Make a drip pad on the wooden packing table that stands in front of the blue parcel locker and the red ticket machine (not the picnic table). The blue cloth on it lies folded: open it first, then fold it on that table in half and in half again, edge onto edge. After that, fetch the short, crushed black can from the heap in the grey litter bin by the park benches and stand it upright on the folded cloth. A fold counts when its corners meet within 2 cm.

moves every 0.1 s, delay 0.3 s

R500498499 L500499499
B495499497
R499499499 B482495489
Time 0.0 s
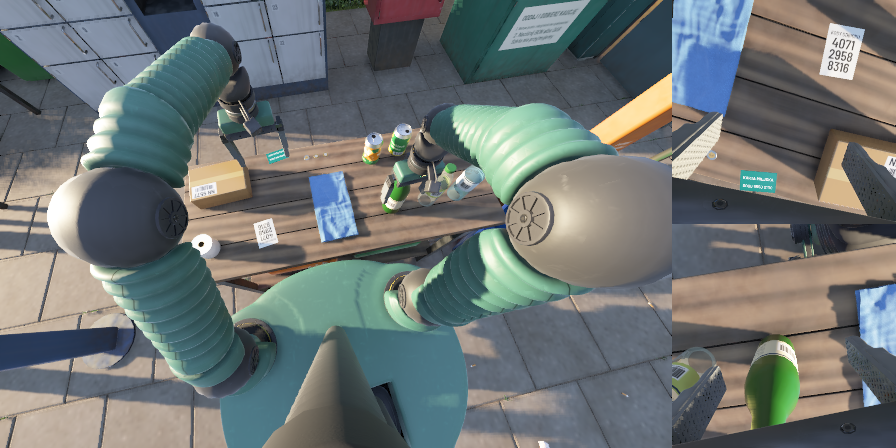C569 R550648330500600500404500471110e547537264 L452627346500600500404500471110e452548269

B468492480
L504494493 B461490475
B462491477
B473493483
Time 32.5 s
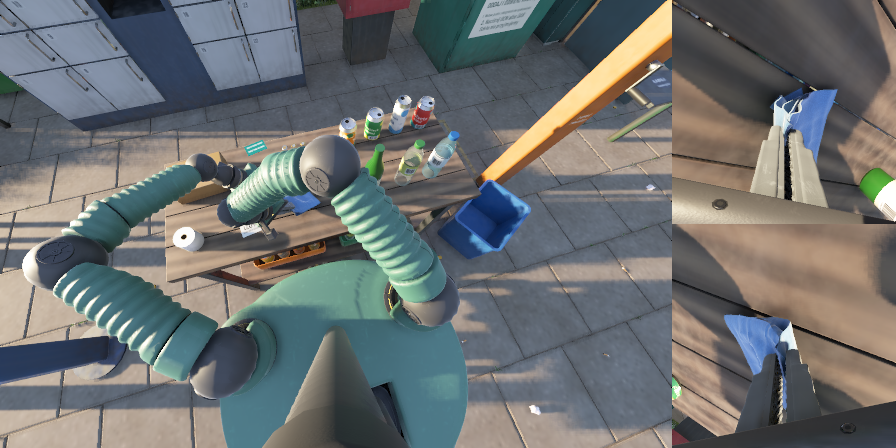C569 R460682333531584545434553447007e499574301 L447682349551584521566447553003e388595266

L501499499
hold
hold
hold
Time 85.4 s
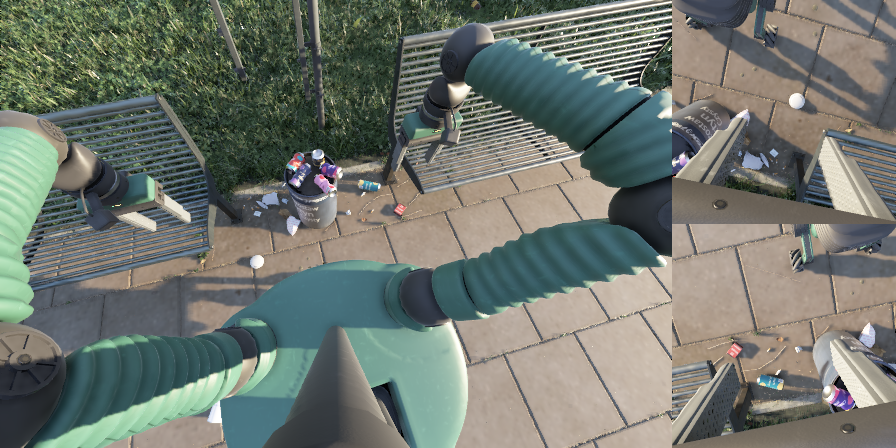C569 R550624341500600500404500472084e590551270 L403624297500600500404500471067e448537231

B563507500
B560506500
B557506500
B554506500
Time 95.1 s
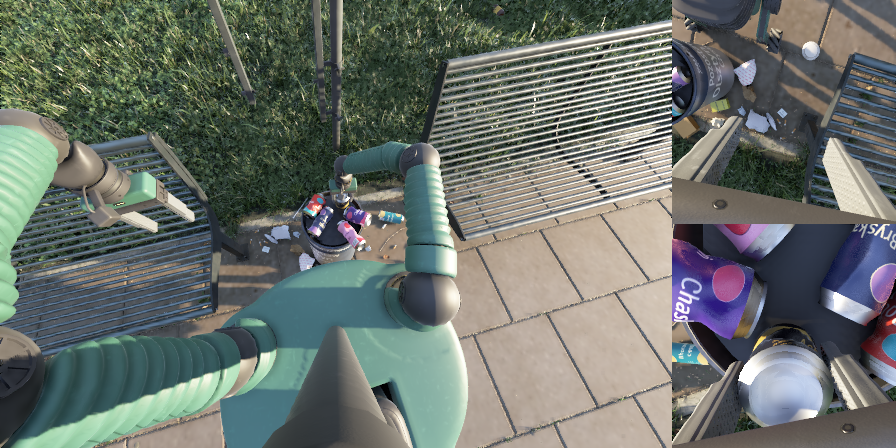C569 R507735370500600500401500488067e552613334 L404625298504600497406503467082e440538234

R488452489497499513500 L528516514489483478500
R483458483495498521500 L528515515489482478500
R478463481494498526500e551508486 L528514515488482478500
R476464479493497529500e552521485 L528513516489483479500
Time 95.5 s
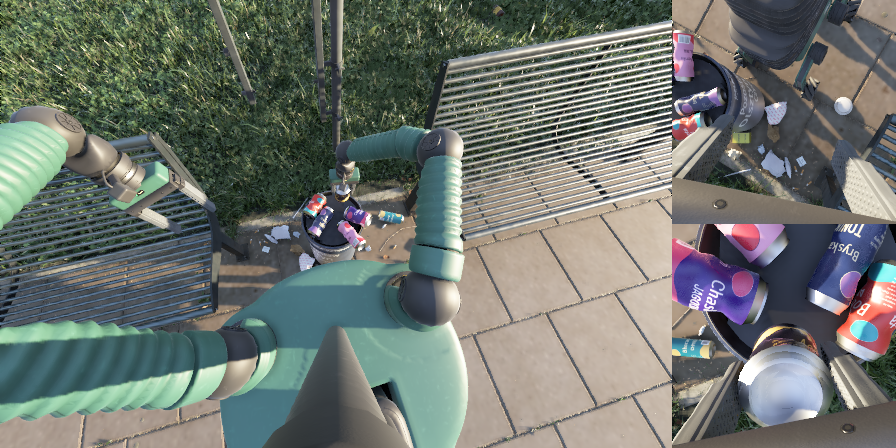C569 R507714370496600500401496488067e559599331 L414632303533594487419521446090e417546241

R475464478493497531500e550529483 L527513517489483479500
R475462479494497531500e545536482 L526513517489482479500
R474462479494498531500e538544482 L526513517489482478500
R475461479494497531500e532550481 L525513518489482478500e487521506
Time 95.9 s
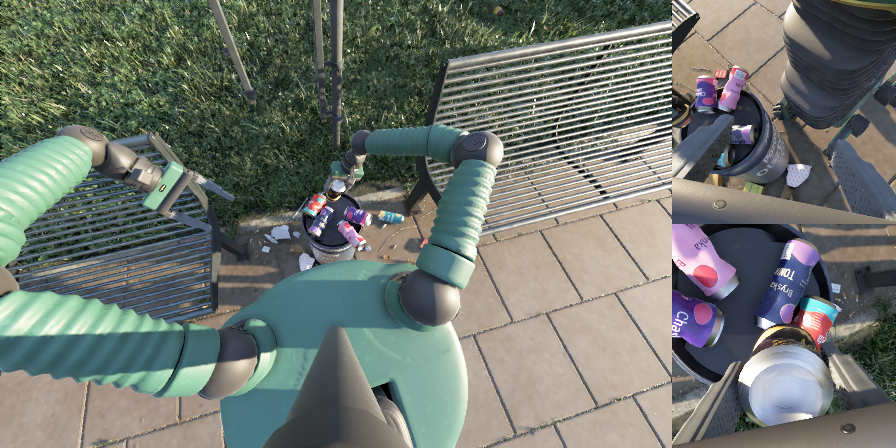C569 R497696361460591491410459486067e583600324 L427639311567573485447532421090e400562252

R476460478494497531500e525554480 L524513518489482479500e480534508
R477459479494497531500 L523513519489482479500
R477459479494497531500 L522512519489482478500
R478459479494497531500 L521512519489482479500
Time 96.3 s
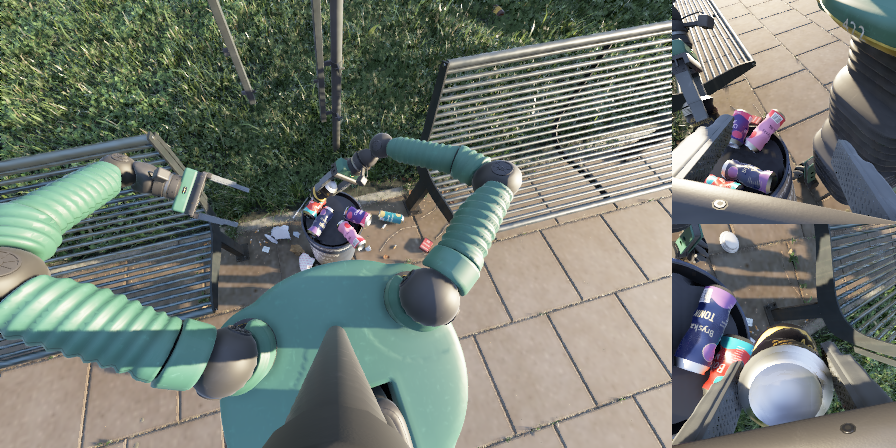C569 R487681352426565481436424488067e597618316 L438646319589546495480529406090e392576257

R480461479494498530500 L521512519489482480500
R483463481494498527500 L519511518490483481500
R488471486496498521500e488541488 L513508513493487486500
R492481491497499514500 L508505508496492491500
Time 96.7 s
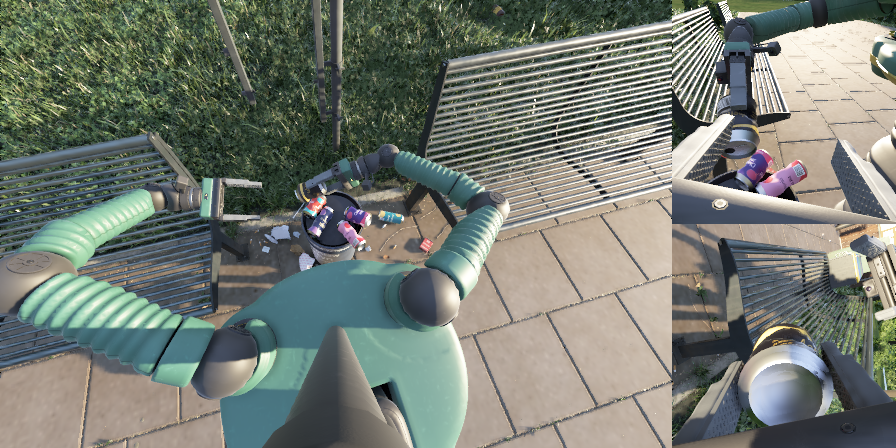C569 R478665344407527474473404494067e599640309 L447652327598517513511513402090e384592257

R496490495498500507500 L504501504498496496500
R499496497500500503500 L502499500500498499500
R500498499
L500499499
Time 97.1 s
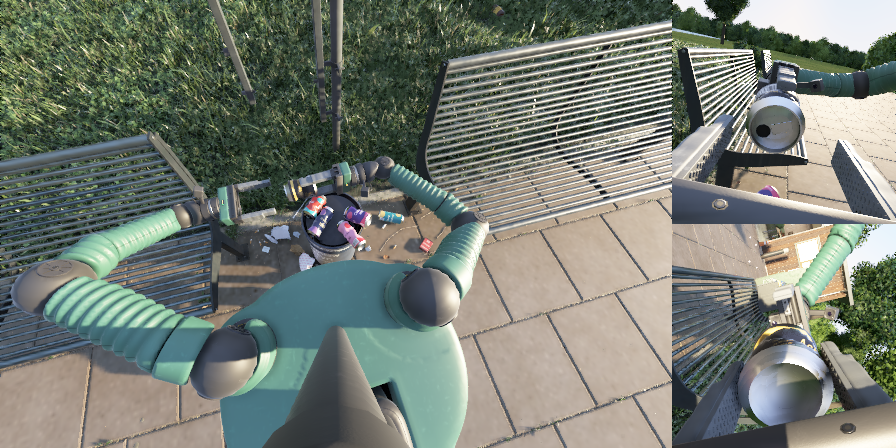C569 R474656339404502471498400499067e596651305 L452655332596501527527501404090e382600257

hold
L507498502500500500496
L519496507
L529495511
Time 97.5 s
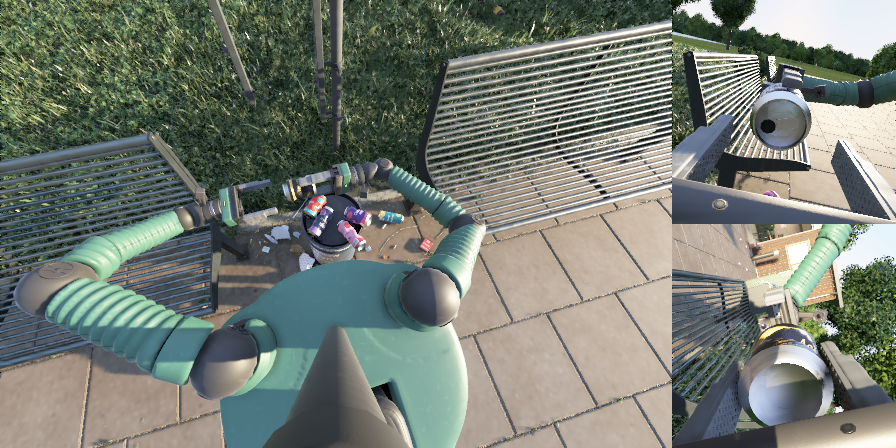C569 R473655339404500471501400499067e596652305 L452655332596500529529500404090e381601256

L534495512500500501497
L531496511
L525497507
L515498504
